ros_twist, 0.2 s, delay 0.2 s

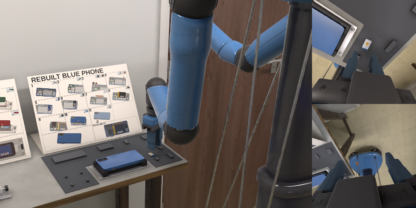R 634 -67 256, 0 0 -100, 0 -100 0, 94. L 435 161 53, 0 0 -100, 53 -85 0, 29. Base. Camera -828 669 764, 86 -35 -37, -36 -93 3

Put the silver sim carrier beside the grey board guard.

right_twist: {linear: {x: 0.000, y: 0.000, z: 0.000}, angular: {x: 0.00, y: 0.00, z: 0.00}}
right_gripper: {position: 0.094}
left_twist: {linear: {x: -0.003, y: -0.001, z: -0.057}, angular: {x: 0.00, y: 0.01, z: -0.27}}
left_gripper: {position: 0.029}
cmd_vel: {linear: {x: 0.000, y: 0.000}, angular: {z: 0.00}}
